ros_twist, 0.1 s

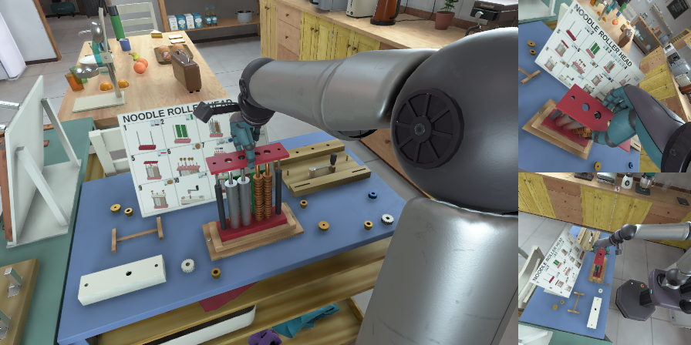R 594 -33 254, 1 -5 -100, 100 2 0, 52, tips 16 11 124, 21 79 125, 4 79 126, -13 77 121, -25 82 109. Base. Camera 42 121 645, 75 -25 -61, -34 -94 -3

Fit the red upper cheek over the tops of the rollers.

twist: {linear: {x: 0.000, y: -0.001, z: -0.020}, angular: {x: 0.00, y: 0.00, z: 0.00}}
gripper: {position: 0.038}
thumb: {thumb_x: 0.000, thumb_y: 0.000, thumb_z: 0.000}
index: {index_x: 0.000, index_y: 0.000, index_z: 0.000}
middle: {middle_x: 0.000, middle_y: 0.000, middle_z: 0.000}
ring: {ring_x: 0.000, ring_y: 0.000, ring_z: 0.000}
little: {little_x: 0.000, little_y: 0.000, little_z: 0.000}
cmd_vel: {linear: {x: 0.000, y: 0.000}, angular: {z: 0.00}}
